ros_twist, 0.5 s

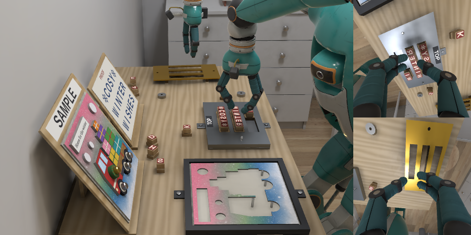R 469 -253 954, 1 0 -100, -1 -100 0, 20, tips 0 -19 146, 12 18 147, -12 18 147. L 432 100 933, -2 -1 -100, 82 -57 -1, 20, tips 0 19 145, 12 -17 146, -12 -19 147. Base. Camera 759 965 1408, -17 -86 -49, -98 20 -1

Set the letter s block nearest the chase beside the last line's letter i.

right_twist: {linear: {x: 0.000, y: 0.000, z: 0.000}, angular: {x: 0.00, y: 0.00, z: 0.00}}
right_gripper: {position: 0.020}
right_thumb: {thumb_x: 0.000, thumb_y: 0.000, thumb_z: 0.000}
right_index: {index_x: 0.000, index_y: 0.000, index_z: 0.000}
right_middle: {middle_x: 0.000, middle_y: 0.000, middle_z: 0.000}
left_twist: {linear: {x: -0.025, y: -0.250, z: 0.017}, angular: {x: 0.00, y: -0.01, z: -0.36}}
left_gripper: {position: 0.020}
left_thumb: {thumb_x: 0.000, thumb_y: 0.000, thumb_z: 0.000}
left_index: {index_x: 0.000, index_y: 0.000, index_z: 0.000}
left_middle: {middle_x: 0.000, middle_y: 0.000, middle_z: 0.000}
cmd_vel: {linear: {x: 0.000, y: 0.000}, angular: {z: 0.000}}
